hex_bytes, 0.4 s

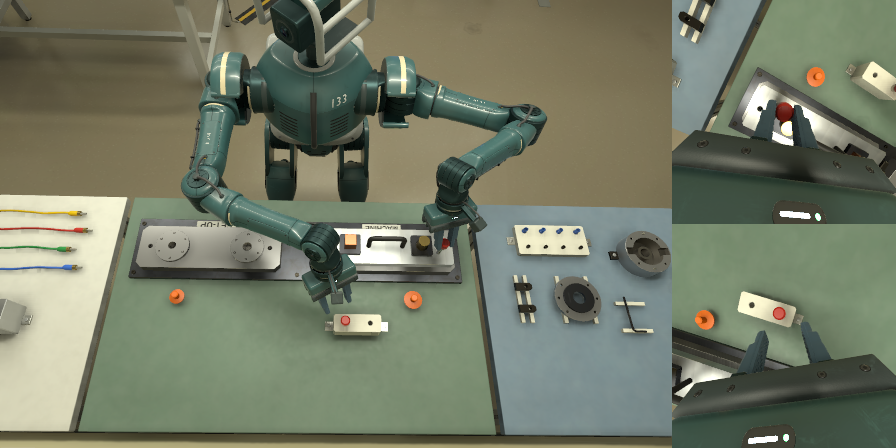R 30 957 252, 18 93 -33, -88 0 -48, 46. L 290 929 393, 9 94 -34, -96 -1 -28, 23. Base. Camera 1099, 3 90 43, 100 -3 0

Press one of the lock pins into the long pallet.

80A7BF92A8197FF7E69416E46638B5830805789FFF800800800
